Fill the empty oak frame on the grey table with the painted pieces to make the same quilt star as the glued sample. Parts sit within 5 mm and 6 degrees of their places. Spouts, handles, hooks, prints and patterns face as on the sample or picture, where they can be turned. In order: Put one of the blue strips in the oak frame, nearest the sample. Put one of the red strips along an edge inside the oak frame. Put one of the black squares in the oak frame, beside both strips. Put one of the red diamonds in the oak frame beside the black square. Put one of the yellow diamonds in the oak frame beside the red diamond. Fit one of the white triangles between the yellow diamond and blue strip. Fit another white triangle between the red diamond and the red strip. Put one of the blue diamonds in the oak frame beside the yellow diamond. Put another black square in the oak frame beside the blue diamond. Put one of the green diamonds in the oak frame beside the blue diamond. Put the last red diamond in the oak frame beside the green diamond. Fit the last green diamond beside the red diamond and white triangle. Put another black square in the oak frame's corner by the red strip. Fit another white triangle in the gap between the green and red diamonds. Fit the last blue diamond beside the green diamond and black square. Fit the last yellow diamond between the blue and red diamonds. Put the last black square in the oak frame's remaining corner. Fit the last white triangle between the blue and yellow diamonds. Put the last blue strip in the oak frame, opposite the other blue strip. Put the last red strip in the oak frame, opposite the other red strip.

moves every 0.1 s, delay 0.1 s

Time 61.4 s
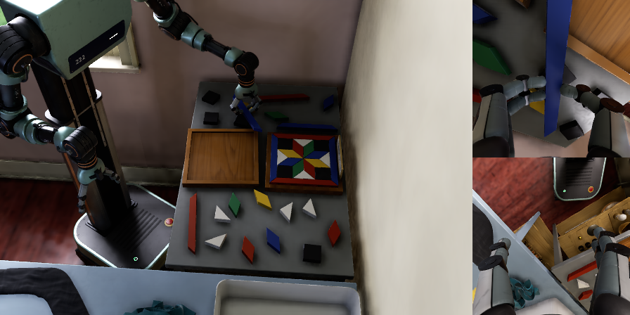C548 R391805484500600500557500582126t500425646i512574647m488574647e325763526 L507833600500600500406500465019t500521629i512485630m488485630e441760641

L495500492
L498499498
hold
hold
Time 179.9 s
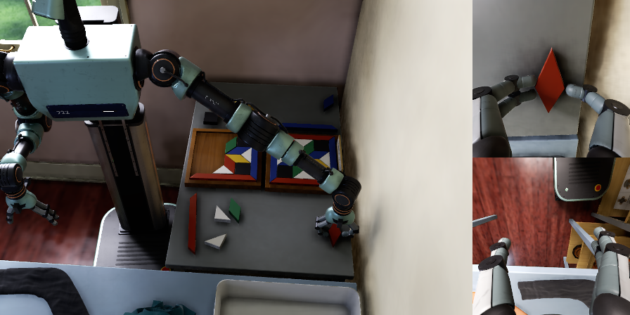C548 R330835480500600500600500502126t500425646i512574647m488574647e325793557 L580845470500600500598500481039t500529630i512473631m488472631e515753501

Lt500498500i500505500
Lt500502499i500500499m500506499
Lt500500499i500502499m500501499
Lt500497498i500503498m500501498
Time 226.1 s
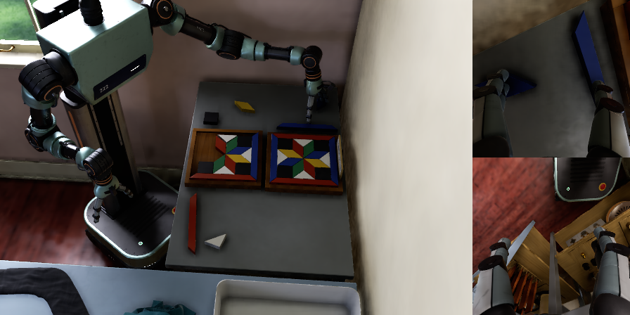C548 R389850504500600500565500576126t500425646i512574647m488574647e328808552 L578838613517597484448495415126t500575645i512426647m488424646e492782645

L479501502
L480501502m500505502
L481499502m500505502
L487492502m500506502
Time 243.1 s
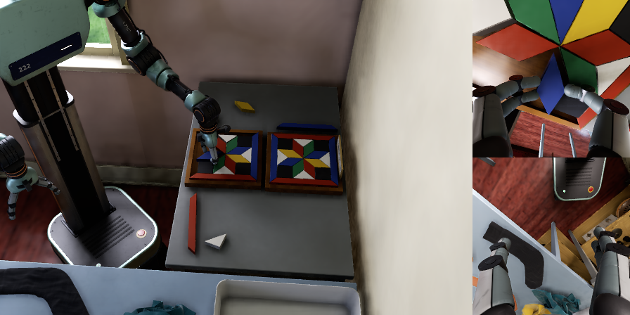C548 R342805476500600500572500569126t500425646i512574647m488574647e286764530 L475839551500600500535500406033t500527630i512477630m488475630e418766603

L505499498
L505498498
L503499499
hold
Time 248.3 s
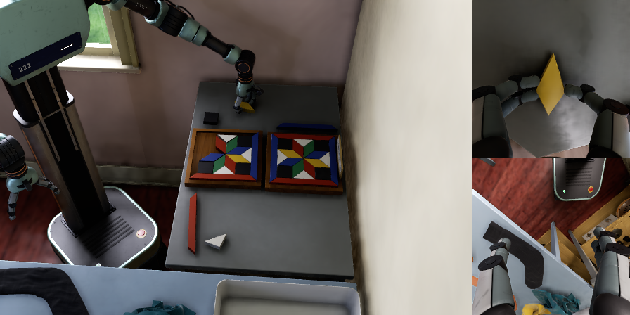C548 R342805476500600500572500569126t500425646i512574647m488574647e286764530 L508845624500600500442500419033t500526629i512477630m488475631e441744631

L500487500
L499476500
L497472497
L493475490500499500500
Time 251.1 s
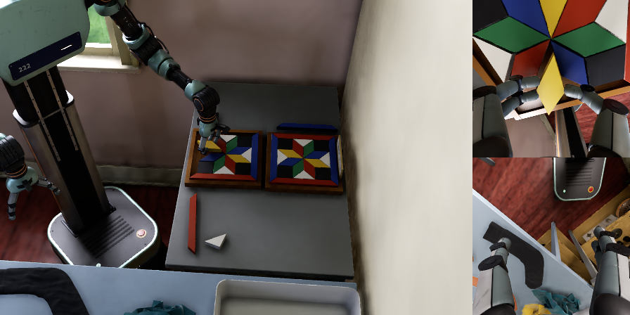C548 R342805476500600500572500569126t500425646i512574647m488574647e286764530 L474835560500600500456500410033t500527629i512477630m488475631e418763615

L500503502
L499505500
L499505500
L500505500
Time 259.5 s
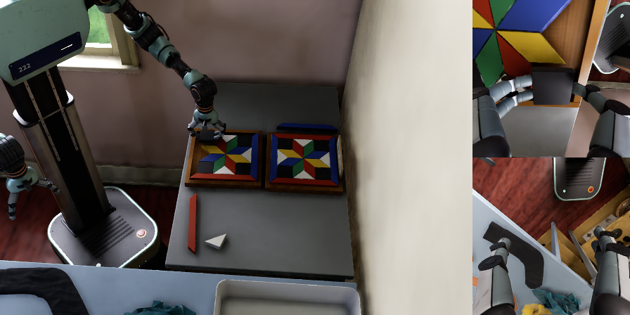C548 R342805476500600500572500569126t500425646i512574647m488574647e286764530 L472835573500600500400500506051t500537636i512468632m488468631e418758628

L497504500499500493500
L497505501499500492500
L498505500499500492500
L497505500500500492500
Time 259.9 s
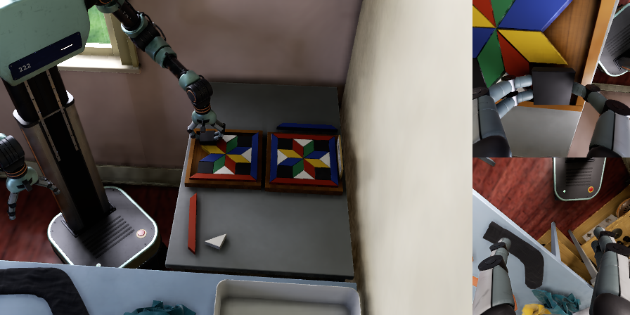C548 R342805476500600500572500569126t500425646i512574647m488574647e286764530 L472837573510600499401510506051t500537636i512468632m488468631e413759630

L499504499500500493500
L501503498500500496500
L504501497
L504501497
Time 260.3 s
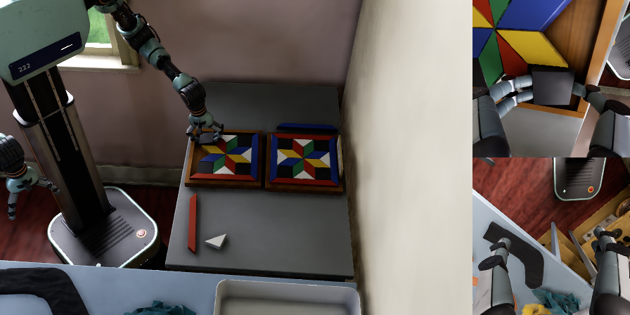C548 R342805476500600500572500569126t500425646i512574647m488574647e286764530 L472839572517599499402517506051t500537636i512468632m488468631e410760629

L502501498
L501501499
hold
hold
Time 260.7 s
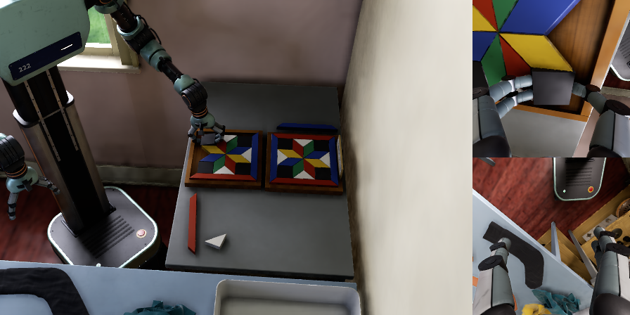C548 R342805476500600500572500569126t500425646i512574647m488574647e286764530 L473840572517599499402517506051t500537636i512468632m488468631e411760628

hold
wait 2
Lt500495498i500502500m500502500
L500499500t500499500i500501500m500501500
L500498500t500501502i500499502m500499502
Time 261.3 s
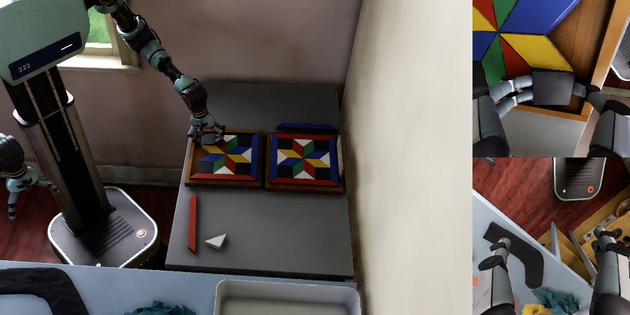C548 R342805476500600500572500569126t500425646i512574647m488574647e286764530 L473840572517599499402517506052t500537635i512468632m488468632e411760628

L500497500t500502503i500497504m500497504
L499496500t500504505i500496505m500496505
L499496500t500503504i500496505m500496505
L499494500t500501502i500497504m500497504
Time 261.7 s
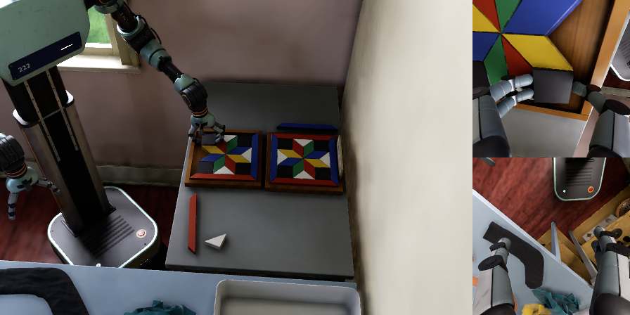C548 R342805476500600500572500569126t500425646i512574647m488574647e286764530 L473839571517599499402517506059t500541640i512465636m488464636e411760628

L500491500t500499500i500498503
L500487500500500505500t500498499m500499502
L501485500501501510500t500499499m500500501
L504489494501505510500t500500498
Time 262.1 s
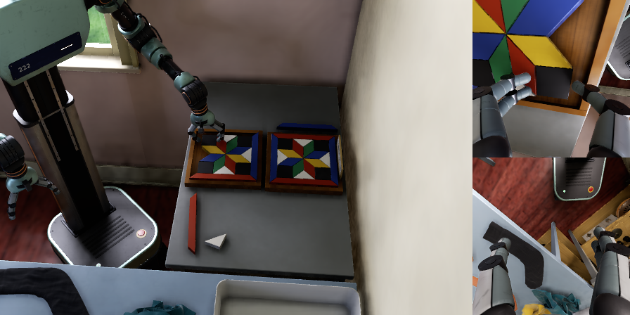C548 R341805476500600500572500569126t500425646i512574647m488574647e286764530 L473834571511599499401511506061t500540640i512462639m488462639e415759629

L508496488501510508500t500500498
L510501481501515506500
L513502476501519505500
L513501477500519503500
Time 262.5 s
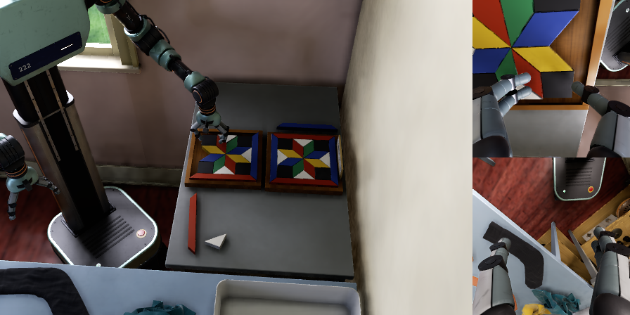C548 R342805476500600500572500569126t500425646i512574647m488574647e286764530 L477834566502600500402502522060t500540639i512462639m488462639e421761619

L511501480500517501500
L507501486500512500500
L503500492500507499500
L501499497500504499500
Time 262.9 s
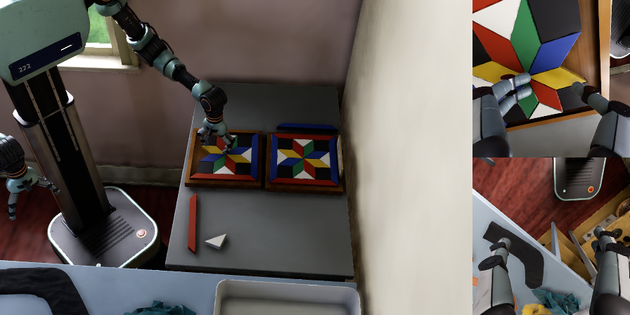C548 R342805476500600500572500569126t500425646i512574647m488574647e286764530 L481835558500600500409500542060t500540638i512462639m488462639e423763611

hold
hold
hold
B501501497
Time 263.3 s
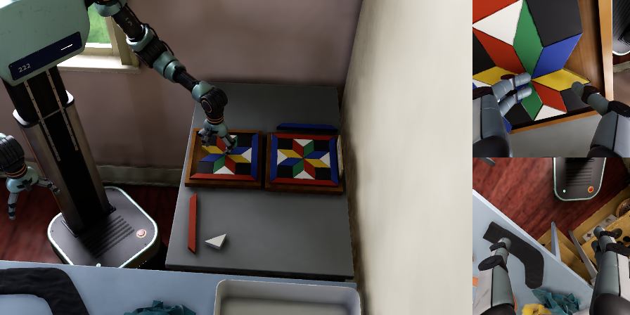C548 R342805476500600500572500569126t500425646i512574647m488574647e286764530 L481835558500600500410500544060t500540638i512462639m488462639e423763610

B502504489
B504508477
B507513465
B510517453
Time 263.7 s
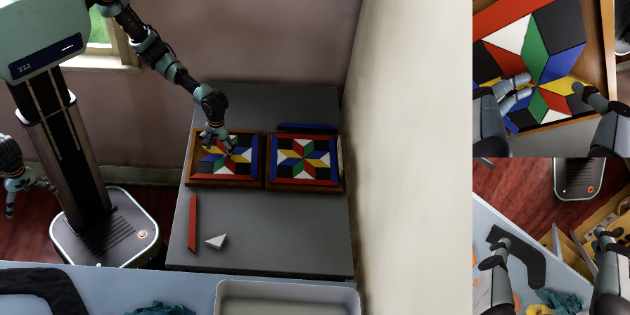C548 R339805477500600500576500565126t500425646i512574647m488574647e287764534 L483834551501600500413501549060t500540638i512462639m488462639e428763607

B512521443
B514524434
B516526427
B517528421
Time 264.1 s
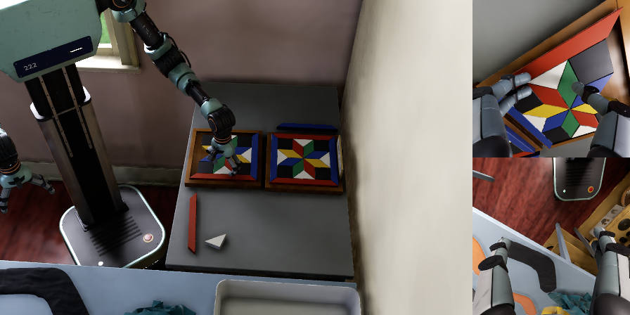C548 R334805481500600500586500550126t500425646i512574647m488574647e293764546 L489835528500600500423500564060t500540638i512462639m488462639e445763592

B518528418
B518529417
B519529417
B517528421
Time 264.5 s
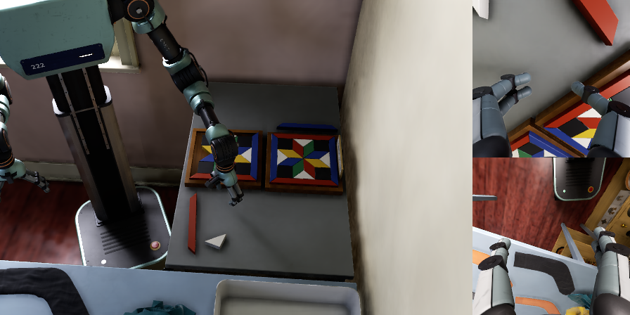C548 R329805487500600500596500529126t500425646i512574647m488574647e303764560 L490835496500600500440500580060t500540638i512462639m488462639e462763569

B516526426
B514524432
B513521441
B511517450
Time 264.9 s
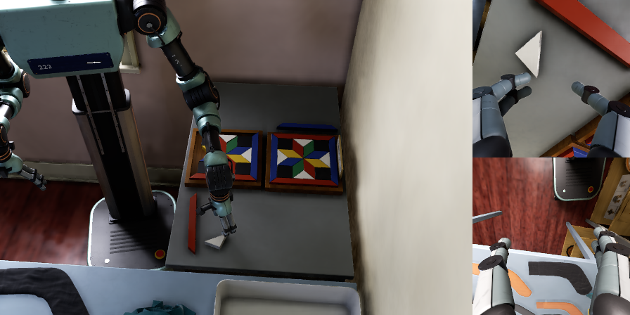C548 R325805493500600500600500508126t500425646i512574647m488574647e315764570 L484835468500600500458500591060t500540638i512462639m488462639e472763548

B508514461
B505509474
B502505485
hold
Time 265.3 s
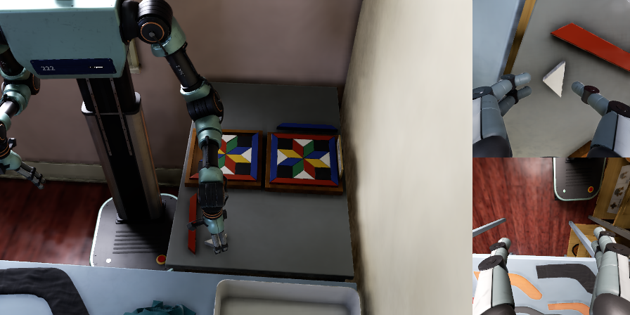C548 R324805495500600500600500501126t500425646i512574647m488574647e320764573 L481835459500600500465500594060t500540638i512462639m488462639e474763538

hold
hold
hold
hold
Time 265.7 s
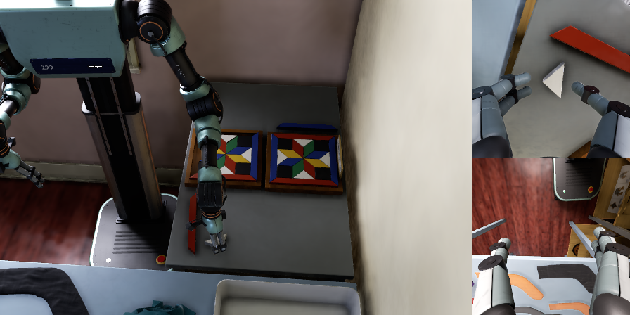C548 R323805496500600500600500501126t500425646i512574647m488574647e320764573 L481834460500600500465500594060t500540638i512462639m488462639e474763538

hold
hold
hold
hold
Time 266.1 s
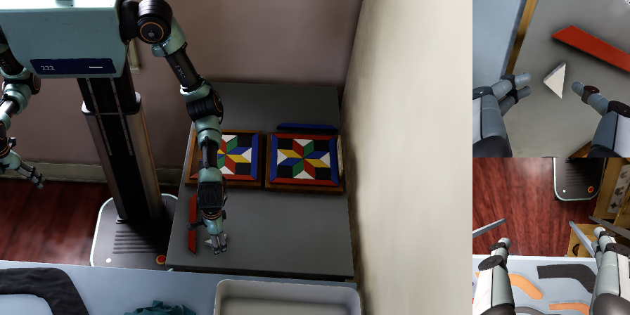C548 R323805496500600500600500501126t500425646i512574647m488574647e320764573 L481835460500600500465500594060t500540638i512462639m488462639e474763538

hold
hold
L503510505t500495495i500508491m500508491
L506519510500499500500t500490494i500501500m500501500
L506519510t500496499i500502500m500501500
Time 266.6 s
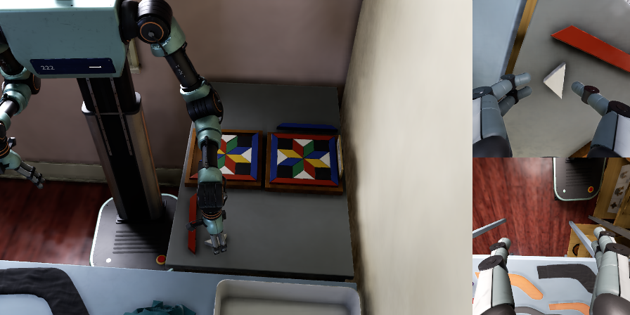C548 R323805496500600500600500501126t500425646i512574647m488574647e320764573 L482837461500600500465500594053t500537636i512466635m488466636e474763539

L503511506t500500499i500503496m500503496
L501510503t500496495i500503493m500503493
L500511502t500500495i500502494m500503494
L500508501t500499496i500502498m500502498
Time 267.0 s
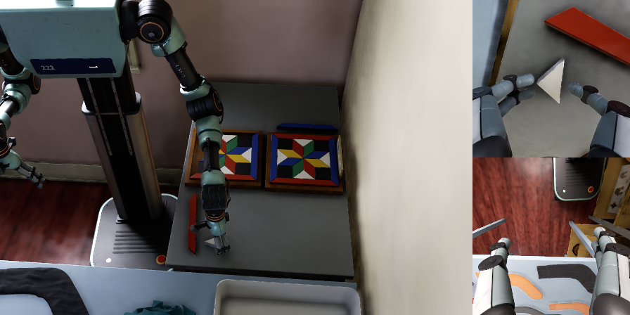C548 R323805496500600500600500501126t500425646i512574647m488574647e320764573 L483843463500600500464500593045t500532632i512469632m488469632e474763539

L499503500i500504500m500504500
Lt500499500i500504500
Lt500498500m500502500
L500499501t500497500
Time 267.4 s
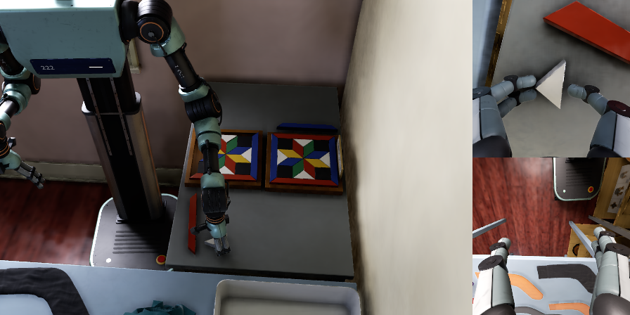C548 R323805496500600500600500501126t500425646i512574647m488574647e320764573 L483845463500600500464500593042t500531630i512472631m488472631e473763538

Lt500497500
Lt500495500i500504500m500505500
Lt500495500i500505500
Li500505500m500505500
Lt500497500i500505500m500505500
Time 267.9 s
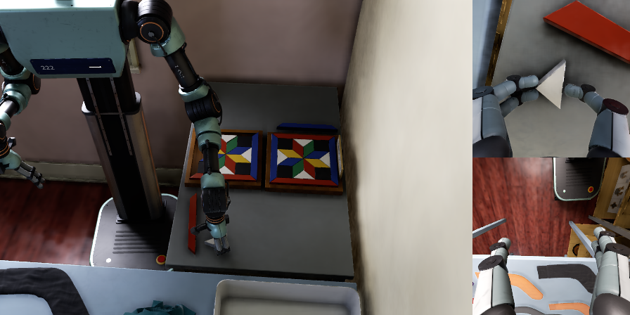C548 R323805496500600500600500501126t500425646i512574647m488574647e320764573 L483845463500600500464500593033t500526630i512476631m488476631e473763538

Lt500498500i500505500m500505500
Lt500497500i500505500m500506500
Lt500502500i500500499m500503500
Lt500499499i500501499m500501499
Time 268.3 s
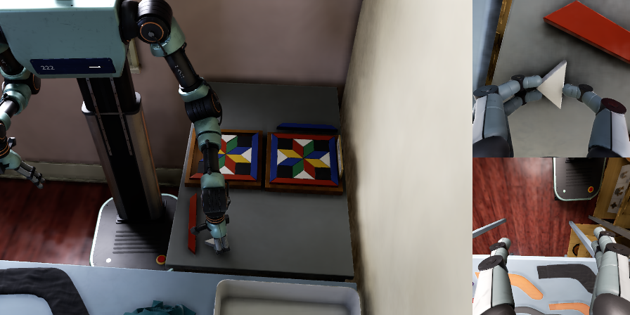C548 R323805496500600500600500501126t500425646i512574647m488574647e320764573 L483845463500600500464500593027t500525630i512480631m488480632e473763538

Lt500497498i500503498m500502498
Li500503499
L499497501t500495498i500504499m500503498
L499487501
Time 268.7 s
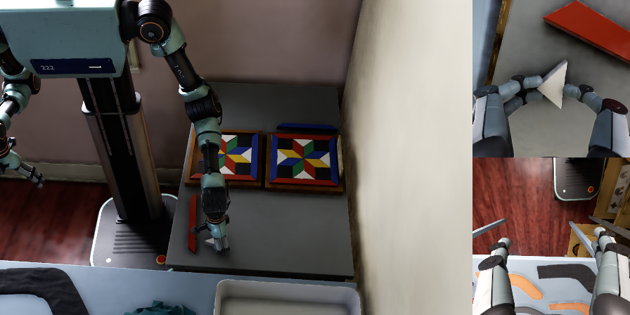C548 R323805496500600500600500501126t500425646i512574647m488574647e320764573 L483845463500600500464500593027t500525629i512480630m488481631e473763538

L499477502500499500500
L497472506500497500500t500496499m500504499
L494475512500494500500
L486483523500487500500
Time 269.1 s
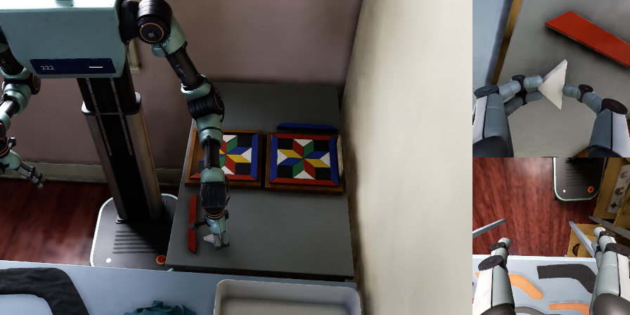C548 R323805496500600500600500501126t500425646i512574647m488574647e320764573 L482836464500600500461500592027t500524629i512480631m488480631e477762543

L479491535500480500500
L471496546500473501500t500495498i500504498
L466497555500469501500
L464498557500467500500
